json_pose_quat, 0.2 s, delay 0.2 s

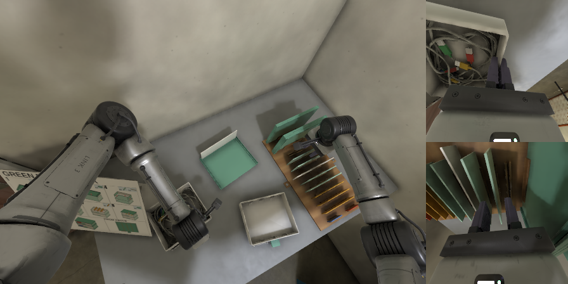R 606 -266 109, 0 0 -100, 72 69 0, 30. L 201 72 97, 0 0 -100, -61 -79 0, 3. Base. Head 17 66. Camera 217 18 815, 39 12 -91, 30 -95 0
{"right": {"position": [0.606, -0.266, 0.109], "rotation": [0.000, -0.391, -0.920, 0.001], "gripper": 0.030}, "left": {"position": [0.201, 0.072, 0.097], "rotation": [0.002, 0.946, -0.324, 0.002], "gripper": 0.003}, "base": [0.000, 0.000, 0.000], "head": [0.302, 1.149]}

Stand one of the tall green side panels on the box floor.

{"right": {"position": [0.606, -0.266, 0.098], "rotation": [0.000, -0.395, -0.919, 0.001], "gripper": 0.017}, "left": {"position": [0.201, 0.073, 0.098], "rotation": [-0.001, 0.946, -0.324, 0.002], "gripper": 0.000}, "base": [0.000, 0.000, 0.001]}
